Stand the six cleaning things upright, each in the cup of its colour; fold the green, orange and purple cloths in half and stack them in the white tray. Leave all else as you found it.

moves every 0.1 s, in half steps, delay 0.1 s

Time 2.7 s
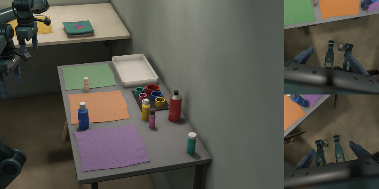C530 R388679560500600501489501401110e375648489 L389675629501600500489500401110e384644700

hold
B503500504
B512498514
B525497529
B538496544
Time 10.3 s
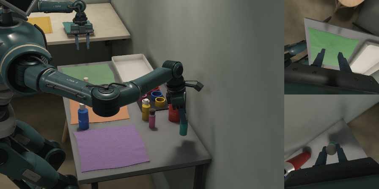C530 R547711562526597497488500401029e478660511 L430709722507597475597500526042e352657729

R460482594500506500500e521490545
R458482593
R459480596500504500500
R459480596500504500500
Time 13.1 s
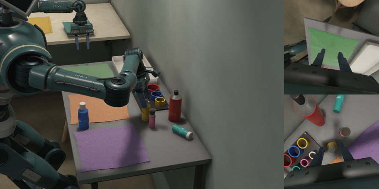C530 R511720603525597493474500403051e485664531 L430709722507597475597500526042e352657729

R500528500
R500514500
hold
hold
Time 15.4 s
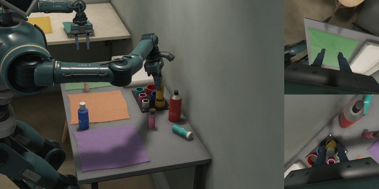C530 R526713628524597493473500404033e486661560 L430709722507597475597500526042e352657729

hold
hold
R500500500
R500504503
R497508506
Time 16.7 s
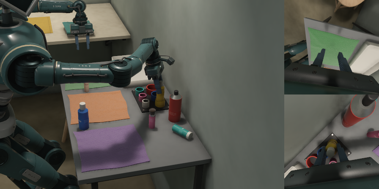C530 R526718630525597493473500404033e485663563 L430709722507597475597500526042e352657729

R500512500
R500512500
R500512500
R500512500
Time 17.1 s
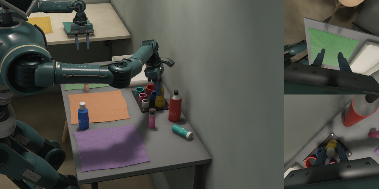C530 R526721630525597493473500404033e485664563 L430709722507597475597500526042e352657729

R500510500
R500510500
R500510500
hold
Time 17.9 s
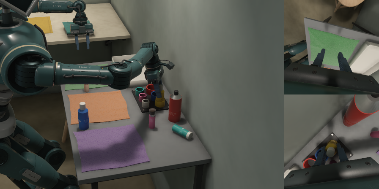C530 R526723630525597493473500404033e485665563 L430709722507597475597500526042e352657729

hold
hold
R500500500500500500514
R500500500500500500510
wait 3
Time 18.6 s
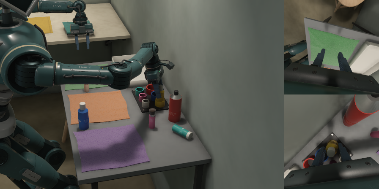C530 R526723630525597493473500404043e485666563 L430709722507597475597500526042e352657729

R500492500
R500480500
R499454499
R498432493
R492436470
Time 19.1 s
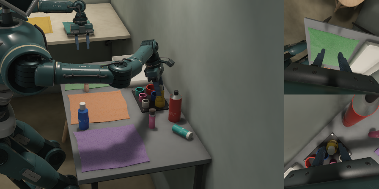C530 R526720630525597493473500404043e485663563 L430709722507597475597500526042e352657729

R486456440
R479480414
R476498406
R476508403
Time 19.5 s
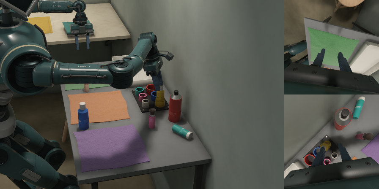C530 R524709619525596493473500404043e487659550 L430709722507597475597500526042e352657729

R476512403
R476510406
R478510413499498501500
R483508431
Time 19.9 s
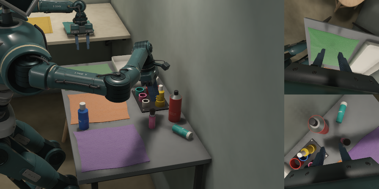C530 R520710602525596493474500404043e485660530 L430709722507597475597500526042e352657729

R488506455
R494502478
hold
hold
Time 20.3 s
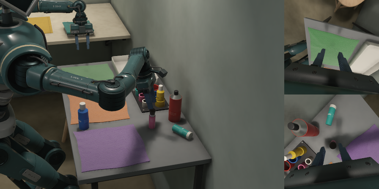C530 R517711589525597493474500403043e481660519 L430709722507597475597500526042e352657729

R501508499
R504518496
R504534496500502500500
R501546499
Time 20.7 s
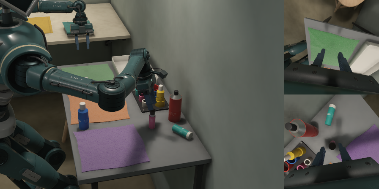C530 R517712588525597493474500403043e481661519 L430709722507597475597500526042e352657729

R499554499
R500552500
R500540500
R500526500
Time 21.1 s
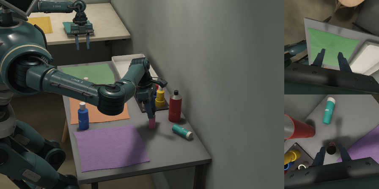C530 R517722588525597493473500404043e481665519 L430709722507597475597500526042e352657729

R500512500
hold
hold
R500500500500500500472
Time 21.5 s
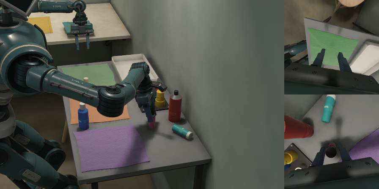C530 R517727588525597493473500404043e481666519 L430709722507597475597500526042e352657729

hold
hold
hold
hold
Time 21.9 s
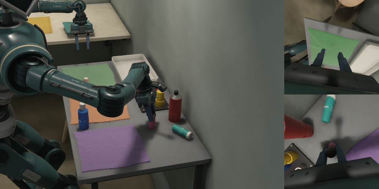C530 R517727588525597493473500404026e481666519 L430709722507597475597500526042e352657729

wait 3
R499486504
R498474514
R493464543
R488464571
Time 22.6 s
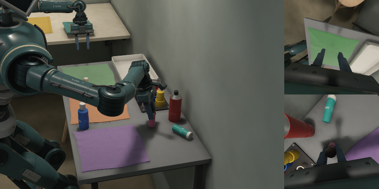C530 R517725588525597493473500404025e481665520 L430709722507597475597500526042e352657729

R484466592
R483472599
R481474601
R481476604
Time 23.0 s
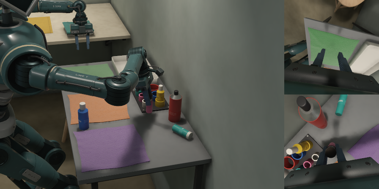C530 R514717606525597493473500404025e486664536 L430709722507597475597500526042e352657729

R481474604
R480478602501498499500
R484486592
R486500578
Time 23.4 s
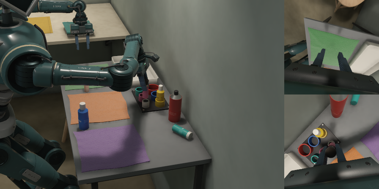C530 R509712628525597493474500403025e486662556 L430709722507597475597500526042e352657729

R493516548
R496524521
R499520504
hold
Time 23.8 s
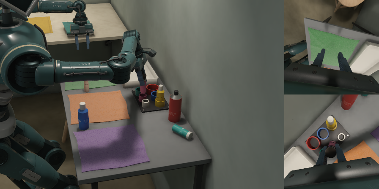C530 R507714639525597493474500403025e484662567 L430709722507597475597500526042e352657729

hold
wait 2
R500504500
R497508500
R497512500
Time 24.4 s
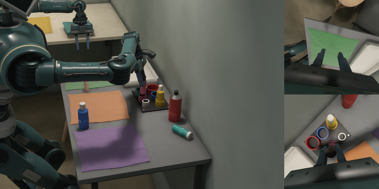C530 R507716639525597494474500403025e484663567 L430709722507597475597500526042e352657729

R497512500
R500512500
R500512500
R500512500
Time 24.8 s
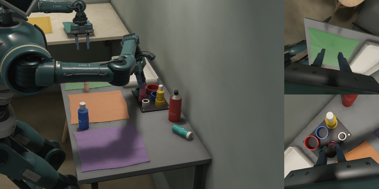C530 R507718639525597494474500403025e484664567 L430709722507597475597500526042e352657729

R500512500
R500512500
R500512500
R500512500
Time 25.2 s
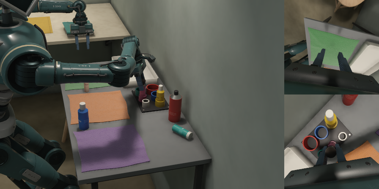C530 R507721639525597493474500403025e484665567 L430709722507597475597500526042e352657729

R500510500
R500512500
R500512500
R500512500
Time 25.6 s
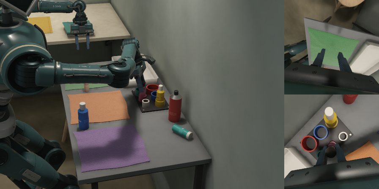C530 R507723639525597494474500403025e484667567 L430709722507597475597500526042e352657729

R500512500
R500510500
hold
R500500500
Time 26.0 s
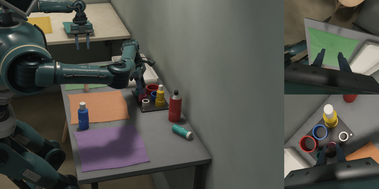C530 R507725639525597494474500403025e484667567 L430709722507597475597500526042e352657729

hold
hold
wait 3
R500502500500500500515
R500502500500500500511
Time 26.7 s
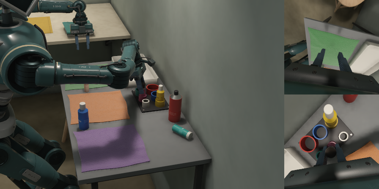C530 R507725639525597494474500403025e484667567 L430709722507597475597500526042e352657729

R500500500
hold
hold
R500490500
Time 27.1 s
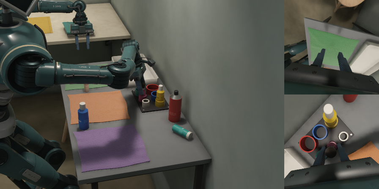C530 R507725639525597493474500403036e484667567 L430709722507597475597500526042e352657729

R500476500
R493452502
R483432506499500501503
R457440517
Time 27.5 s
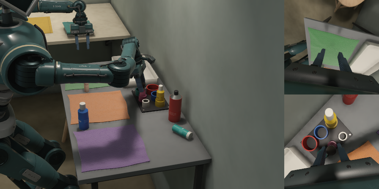C530 R506720639525597493474500403036e484665567 L430709722507597475597500526042e352657729

R426470526500500500500
R407494531
R402502534
R400508535
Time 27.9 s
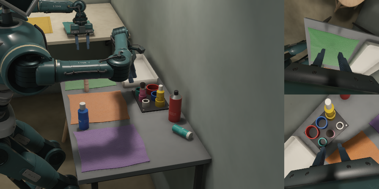C530 R493712644525597494474500403039e483662571 L430709722507597475597500526042e352657729

R402508534e481496549
R402508534e480488547
R402506534e474494553
R400506535e470484557
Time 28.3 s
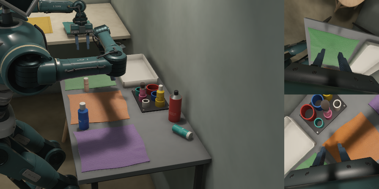C530 R472713651525597493474500403039e480661581 L430709722507597475597500526042e352657729

R403508535e466480559
R406506532
R410506531
R430506524
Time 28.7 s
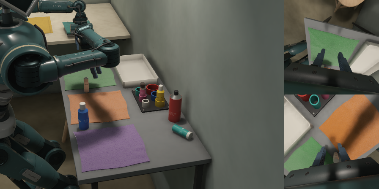C530 R451714657525597493474500403039e472658594 L430709722507597475597500526042e352657729

R451504517
R475502509
hold
hold
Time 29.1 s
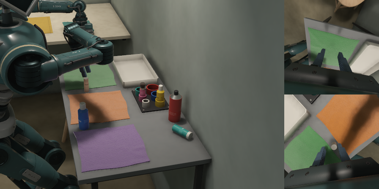C530 R440715661525597493474500403039e467659601 L430709722507597475597500526042e352657729

R500508494
R500518489501500501500
R500534489
R501546493
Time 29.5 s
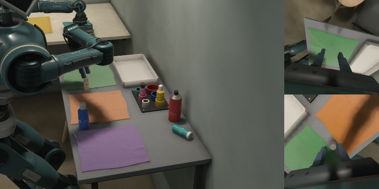C530 R440717660524597493474500403039e467660600 L430709722507597475597500526042e352657729

R500542497
R499528499
R500514500
hold
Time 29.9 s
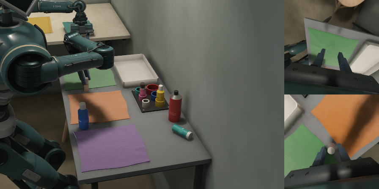C530 R440725659524597493474500403039e467664599 L430709722507597475597500526042e352657729

hold
R499500501500500500471
hold
hold
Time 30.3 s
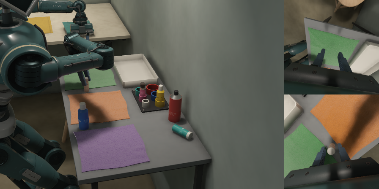C530 R440726659524597494474500403037e467665599 L430709722507597475597500526042e352657729

hold
hold
hold
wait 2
R506488497500502500500
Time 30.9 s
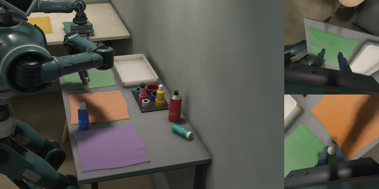C530 R440726659524597493474500403021e467665599 L430709722507597475597500526042e352657729

R514474491500504500500
R542466479501508499500
R570468467501514499500
R589474455500520500500
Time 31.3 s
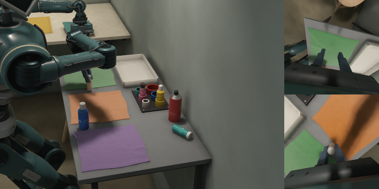C530 R446721656525597493470501405021e470662597 L430709722507597475597500526042e352657729

R595480452499522501500
R599482451499522499500
R598482452499520499500
R598482452500520500500
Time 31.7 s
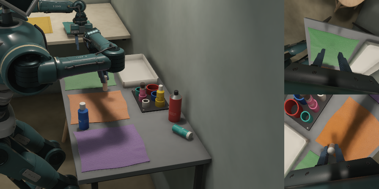C530 R463717648523597490457500410021e479659583 L430709722507597475597500526042e352657729

R598482452500522500500e524496437
R596482451500522500500
R596484451499522499500
R598482452499520499500
